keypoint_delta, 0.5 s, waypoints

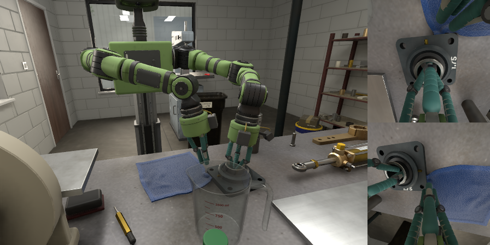R 56 301 525, 24 97 -7, -65 10 -75, 9. L 149 331 523, -17 98 -6, -68 -8 73, 27. Camera 372, -1 32 95, 100 3 0

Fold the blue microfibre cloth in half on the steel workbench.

R501501499503499503497500496 L532498511457482488461490481
